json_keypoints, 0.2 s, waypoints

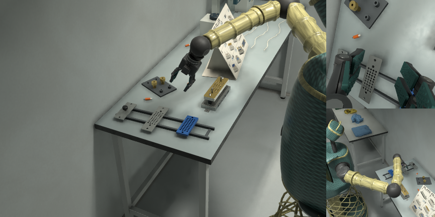R 728 -242 167, 44 -3 -90, -90 -3 -44, 66. Base. Camera 13 1145 1140, 41 -70 -58, -88 -47 -5
{"arm": {"points": [675.3, -238.1, 274.9, 766.8, -240.5, 186.2, 689.7, -243.2, 148.3]}, "base": [0.0, 0.0, 0.000]}

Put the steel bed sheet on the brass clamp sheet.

{"arm": {"points": [713.7, -198.1, 269.7, 794.9, -198.7, 171.5, 714.1, -201.8, 142.3]}, "base": [-0.1, 0.0, 0.000]}
